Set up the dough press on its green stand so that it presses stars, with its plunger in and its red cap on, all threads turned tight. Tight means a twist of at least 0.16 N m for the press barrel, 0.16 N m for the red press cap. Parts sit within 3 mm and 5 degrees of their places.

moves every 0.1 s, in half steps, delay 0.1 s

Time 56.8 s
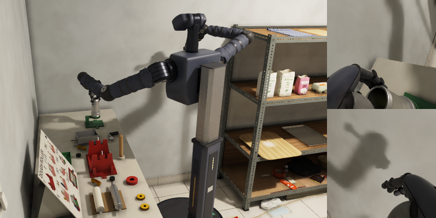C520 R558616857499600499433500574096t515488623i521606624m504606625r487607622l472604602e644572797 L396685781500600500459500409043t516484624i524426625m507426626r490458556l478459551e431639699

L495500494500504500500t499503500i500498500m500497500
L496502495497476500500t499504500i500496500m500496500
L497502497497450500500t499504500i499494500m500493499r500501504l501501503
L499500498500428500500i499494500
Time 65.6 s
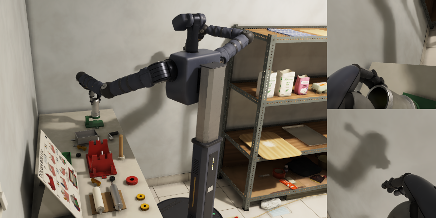C520 R558616857500600499433500574096t515488623i521606624m504606625r487607622l472604602e643572798 L395686781499600500451500413045t516484625i525424626m506425626r490458557l478459551e431637702

L498500494499472498500t500506500i500494500m500493500r500501502l500501501
L497500497499446498500t500504499i499493499m500492499r500500503
L499500498499424498500t500502500i499494499m500493499r500501504l500501505
L500500500500412500500i499499500m500498499
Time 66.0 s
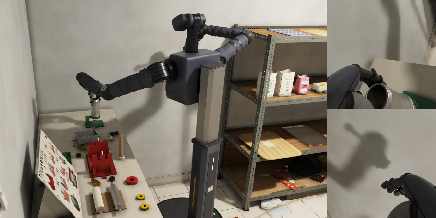C520 R558616856500600499433500574096t515488623i521606624m504606625r487607622l472604602e643572798 L395686780500600499468499405057t515490624i524418626m506418626r490458558l478460552e431641696

L504500502501408502500t500499500m500501500r500503504e516542450
L504498502502408499500l501500502e525544477
L501498502502404499500i500501500r500501503
L500500503500402500500l500500502
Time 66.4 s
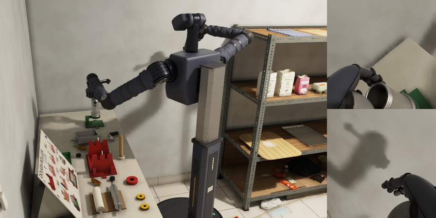C520 R558616856500600499433500574096t515488623i521606624m504606625r487607622l472604602e643572798 L395686780500600500534499406058t515489624i523417626m506416625r490461563l478460557e434650686

L500498503500402500500l500500502
L500500500500400500500r500499501
L500500500498400501500r500499501
L500500500497402500500r500499501
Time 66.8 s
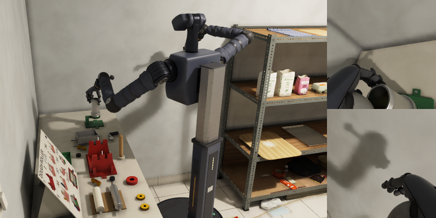C520 R558616856500600499433500574096t515488623i521606624m504606625r487607622l472604602e643572798 L395686780501600501588500453057t515489624i523417625m506417625r490461565l478461559e440656692

L501498502499402498500
L501500502499400498500e523462593
L501500502497400500500
L500498500497406500500t500495500i500505500m500505500
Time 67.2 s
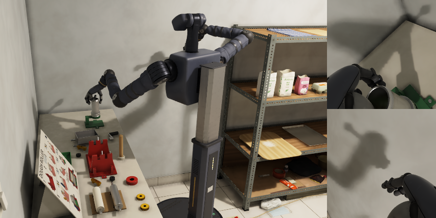C520 R558616856500600499433500574096t515488623i521606624m504606625r487607622l472604602e643572798 L395686780500600502597499526057t515489624i523417625m506417625r490460566l479460559e447653711

L503500500497422500500t500499500
L503498500499444498500i500505500m500505500
L502498499499470498500i500505500m500505500
Li500505500m500505500
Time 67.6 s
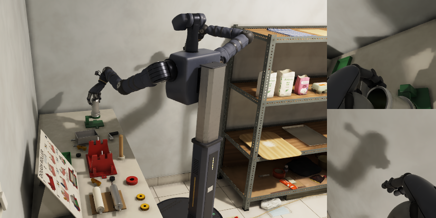C520 R558616857500600499433500574096t515488623i521606624m504606625r487607622l472604602e643572798 L395686780500600501566500575051t515488624i523422625m506421625r490460566l479460559e451639728

Li500505500m500505500
Li500505500m500505500
L500500500500506500500i500505500m500505500
L501500502500526500500t500494500i500502499m500502499
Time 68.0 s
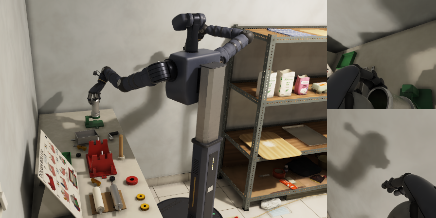C520 R558616856500600499433500574096t515488623i521606624m504606625r487607622l472604602e643572798 L395686780500600500563500578046t515489624i524427626m506427626r490460566l479460559e452637730

L501502502500550500500t501485499i499506499m500505498r500500498l500500498
L501502502500574500500t501477496i499510497m500509496r500500497e477564423
L500500500500590500500t501477496i499512497m500511496l501500497
L502500499502596499500t501476496i499514497m500513496r500500497
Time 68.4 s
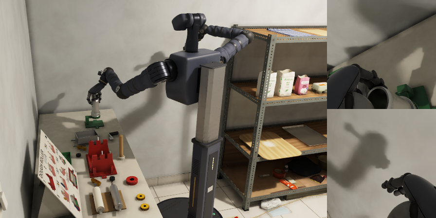C520 R558616857500600499433500574096t515488623i521606624m504606625r487607622l472604602e643572798 L395686780500600500586500551043t516485624i523428625m506427625r490460564l478460558e449647719

L500500497502598499500t500477496r500500497l501499498
L502500499500598500500l500500498
L502502499500598500500r500500497l500500498
L502502496502598499500e466492422
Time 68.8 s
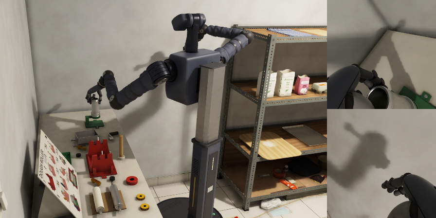C520 R558616857500600499433500574096t515488623i521606624m504606625r487607622l472604602e643572798 L395686780500600500598500480042t516485624i524428626m506428625r491460561l479460555e443655700

L502502496502598499500r500499497l500499498
L502502496502596499500
L501502494500596497500
L499502493500596497500m500514496r499499499l500499498
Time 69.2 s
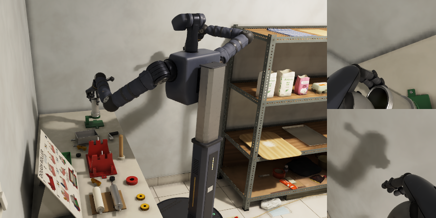C520 R558616857500600499433500574096t515488623i521606624m504606625r487607622l472604602e643572798 L395686781500600500559500419042t516484624i524427626m506427625r491459558l479459553e436652687

L498502494502594499500
L496502493500594500500
L496502493499592498500t500484497i498512497m500511497r500499499
L495502494499578498500t500495499i499504499m500504499r501500500
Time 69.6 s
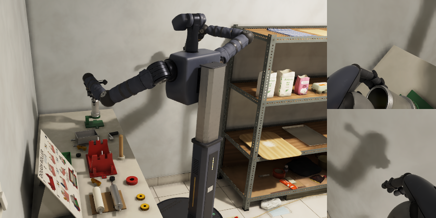C520 R558616857499600499433500574096t515488623i521606624m504606625r487607622l472604602e644572798 L395686781499600500491500400042t515484624i524427626m506426626r490458557l478458551e432645690

L495500494499560498500t500501500i500499500m500499500l500500501
L496500493499532498500t500502500i500498500m500498500r500501501
L498500494499506498500t499504500i500498500m500498500
L496500495499478498500t499505500i500497500m500497500
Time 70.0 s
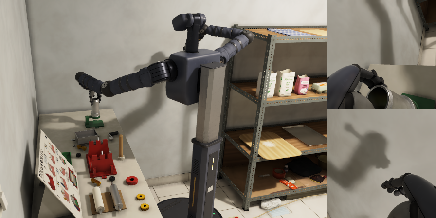C520 R558616857500600499433500574096t515488623i521606624m504606625r487607622l472604602e643572798 L395686781500600500448500414046t516485624i524424626m506424626r491458557l478458551e431636703

L496500495499454498500t499505500i500492499m500493499r500501502l501502502
L499500496500430500500t500502500i499492499m500493499r500501506l500501503
L502500499500414500500i499495499m500496499l501503504
L501500502500408500500t500499500i499500500m500499500l500501505
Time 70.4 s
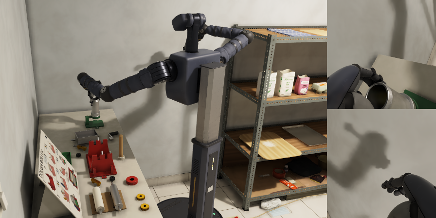C520 R558616856500600499433500574096t515488623i521606624m504606625r487607622l472604602e643572798 L395686780500600499478499403059t515490624i524416625m506417625r490460560l478460553e431643693

L503498503500408500500i500502500m500501500r500500502
L503498503502406499500r500500502l500499503
L501500502502402499500m500501500r500500502l501500502
L500500500500402500500r500500502
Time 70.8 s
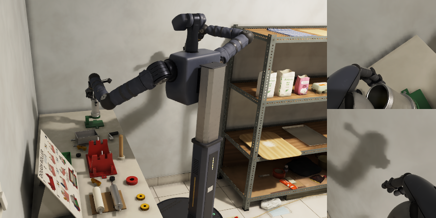C520 R558616856500600499433500574096t515488623i521606624m504606625r487607622l472604602e643572798 L395686780501600500545499411058t515489624i524416625m506416625r490460564l478461558e434649685

L498500501498402501500
L498498501498400501500
L498500501500400500500
L501500502499400498500
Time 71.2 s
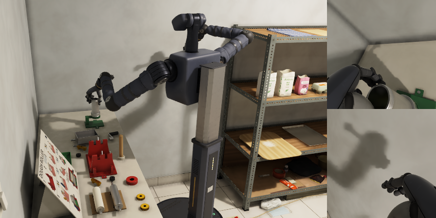C520 R558616856500600499433500574096t515488623i521606624m504606625r487607622l472604602e643572798 L395686780500600501594500465058t515489624i524417625m506417625r490460566l479461560e440654694

L501500502497400500500
L500498500497402500500
L502500499499404498500t500497500i500503500m500502500
L503500500499416498500t500495500i500506500m500505500
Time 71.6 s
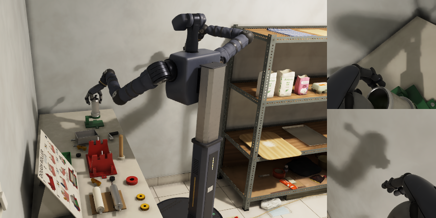C520 R558616856500600499433500574096t515488623i521606624m504606625r487607622l472604602e643572798 L394686780500600501593500538058t515489624i524417625m506417625r490460566l479461560e447650714

L503500500497434500500t500499500
L502500499497462500500t500501500i500505500m500505500
Li500504500m500505500
Li500504500m500505500
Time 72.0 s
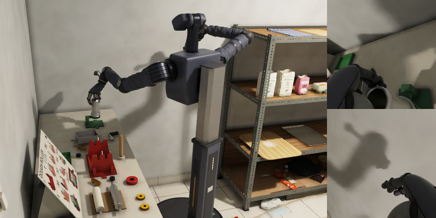C520 R558616857500600499433500574096t515488623i521606624m504606625r487607622l472604602e643572798 L395686780500600500564500577050t515488624i524423625m506422625r490460566l479461560e452638729

Li500504500m500505500
Li500504500m500505500
Li500504500m500505500
L501500502500516500500t500497500i500499500m500501500
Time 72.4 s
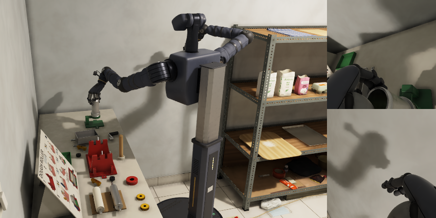C520 R558616856500600499433500574096t515488623i521606624m504606625r487607622l472604602e643572798 L395686780500600500564500577046t515489624i524427625m506428625r490460566l479461560e452638729

L501500502502538499500t501487499i499503499m500504498r500500499l500500498
L501500502502562499500t501479497i499508499m500508497r500500497l500500497e478558430
L500500500500582500500t501477496i499511498m500511496
L500500500500590500500m500512496r500500497l501500497
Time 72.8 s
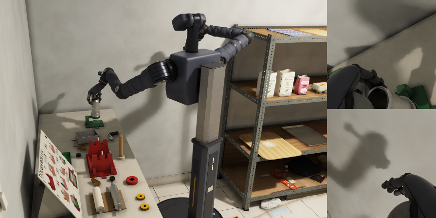C520 R558616856500600499433500574096t515488623i521606624m504606625r487607622l472604602e643572798 L395686780500600500586500551043t516485624i524427625m506428625r491460564l479461557e449646721

L500500500500590500500t501477495i499513497m500514496r500500497
L502500499500590500500l501499498
L502500499502592499500r500500497l500500498e468510415
L500500497502592499500
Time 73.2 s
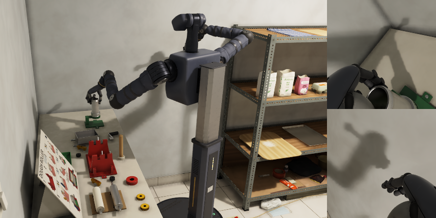C520 R558616856500600499433500574096t515488623i521606624m504606625r487607622l472604602e643572798 L395686780500600500599500484042t517484624i525427625m506428625r491460561l480460555e443654702

L500500497502590499500t499477496r499500497l500500498
L502500496502590499500
L502500496502590499500
L499500496502576499500t499478496r500499499l500499499
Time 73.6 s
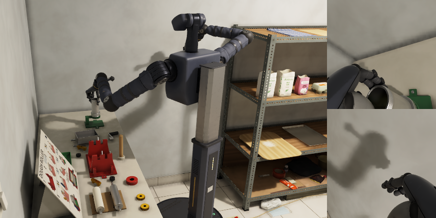C520 R558616857500600499433500574096t515488623i521606624m504606625r487607622l472604602e643572798 L395686781500600500566500425042t516484624i525427625m506427626r490460558l479460553e437653688

L499500496500560500500
L501500494499548498500
L501500494500540497500t496479495i498515497r500498499l500499499
L502500496500526497500
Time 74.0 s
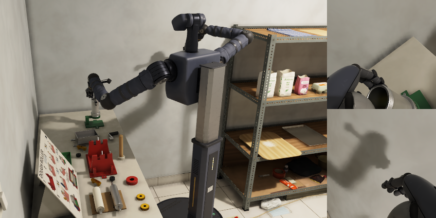C520 R558616857500600499433500574096t515488623i521606624m504606625r487607622l472604602e643572798 L395686781500600500528500404041t519483624i524426625m506428626r490460557l478459552e433649685

hold
L501500494t494479496r499499499l500499500
hold
hold
L501500494499506498500t493479495r500499500
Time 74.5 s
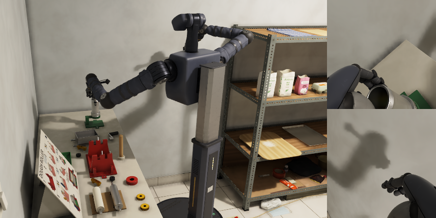C520 R558616857500600499433500574096t515488623i521606624m504606625r487607622l472604602e643572798 L395686781500600501521501402041t519483624i524426626m506428626r490457556l478458551e433648686

L501500494499512498500
L501500494500516500500
L501500494500516500500t492479495
L501500494499512498500
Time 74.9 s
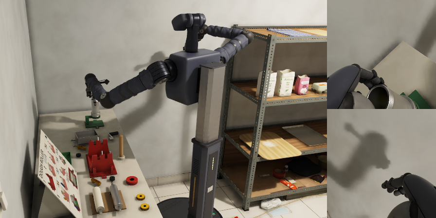C520 R558616857500600499433500574096t515488623i521606624m504606625r487607622l472604602e643572798 L395686781500600501514501401041t519483624i524426626m505428626r490457556l478458551e432647686

Lt489480495
hold
hold
L500498497500500500500
Lt488480495
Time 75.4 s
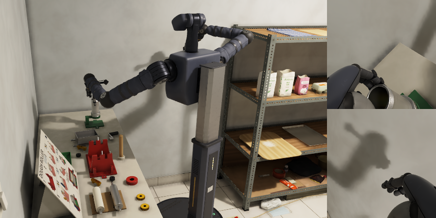C520 R558616857500600499433500574096t515488623i521606624m504606625r487607622l472604602e643572798 L395686781500600501510501400041t519483624i524426626m505428626r490457556l478458551e432647687

hold
Lt487479495
Lt494486498i499511498m501509497
L501500494499504498500t497496499i500503499m500503499
L501500494496506498500t500501500i500499500m500499500
Lt500502500i500498500m500498500
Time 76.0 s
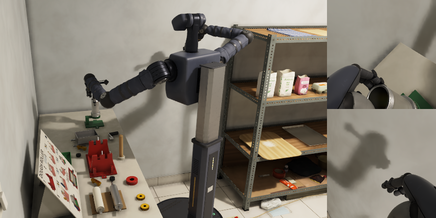C520 R558616857500600499433500574096t515488623i521606624m504606625r487607622l472604602e643572798 L395686781499600501510501401042t519484624i524425626m505428626r490457556l478458551e432647687

Lt501504500i500498500m500497500
Lt500505500i500496500m500496500
L500498497t498509500i500489499m501486499r500500503l500500503
L502490499t497506500m502486499r500502506l501502505
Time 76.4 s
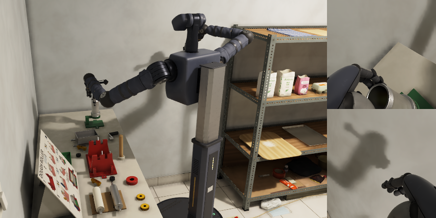C520 R558616856500600499433500574096t515488623i521606624m504606625r487607622l472604602e643572798 L395686780500600500508500400051t519488624i524421626m505423626r490457556l478458551e432646687

L500476500500502500500i500495500m502491499r500501504l501503506
L498454501500506500500m501500500r500502505
L497434500500510500500t499500500l500500502
L500426500502510499500i500501500r500502503l500500502
